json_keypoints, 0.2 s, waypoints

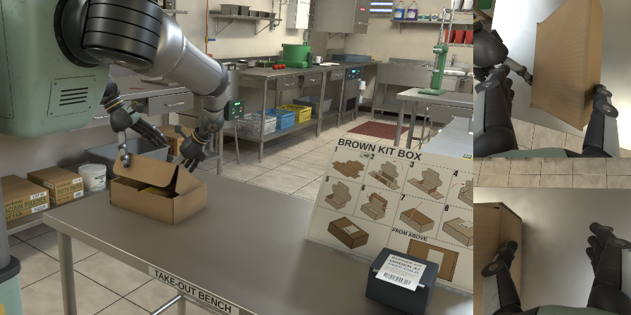R 652 106 67, -2 58 -81, 100 3 0, 118, tips 0 -68 145, 23 67 147, 0 67 147, -23 67 147. L 496 111 169, 21 -50 -84, -97 0 -24, 126, tips 0 80 143, 23 -74 147, 0 -74 147, -23 -74 147. Base. Camera -449 -743 546, 83 47 -30, 50 -86 5
{"right": {"points": [654.2, 35.9, 164.5, 583.2, 103.9, 67.1, 721.2, 108.2, 67.3], "thumb": [0.0, -68.5, 145.2], "index": [23.0, 67.1, 146.9], "middle": [0.0, 67.4, 147.0], "ring": [-23.0, 67.3, 146.8]}, "left": {"points": [470.8, 171.2, 269.3, 424.6, 110.7, 151.2, 566.5, 110.7, 186.1], "thumb": [0.0, 79.5, 143.3], "index": [23.0, -74.0, 146.7], "middle": [0.0, -74.0, 146.7], "ring": [-23.0, -74.2, 146.7]}, "base": [0.0, 0.0, 0.000]}

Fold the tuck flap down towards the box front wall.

{"right": {"points": [654.3, 36.4, 164.2, 583.0, 104.3, 66.7, 721.5, 108.9, 67.0], "thumb": [0.0, -69.9, 145.2], "index": [23.0, 67.0, 147.0], "middle": [0.0, 67.3, 147.1], "ring": [-23.0, 67.2, 146.9]}, "left": {"points": [458.9, 172.0, 239.3, 428.9, 111.4, 117.6, 561.2, 112.1, 166.4], "thumb": [0.0, 72.3, 146.1], "middle": [0.0, -73.9, 146.8], "ring": [-23.0, -74.1, 146.8]}}
